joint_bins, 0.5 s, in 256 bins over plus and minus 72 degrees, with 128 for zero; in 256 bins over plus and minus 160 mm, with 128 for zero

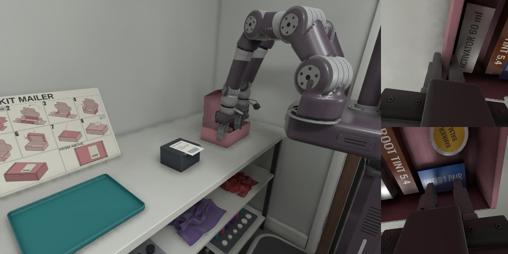R joints -6 29 42 91 -1 16 8, 420 -151 57, 2 0 -100, -2 -100 0, 30. L joints -27 36 37 87 -12 14 37, 429 16 51, 12 0 -99, -3 -100 0, 14. Torso joints 730. Base. Camera -2 849 423, 56 -76 -34, -80 -60 4

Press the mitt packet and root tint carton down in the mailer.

128 137 130 122 128 124 129 82 128 128 128 128 128 128 128 33 128 128 128 128
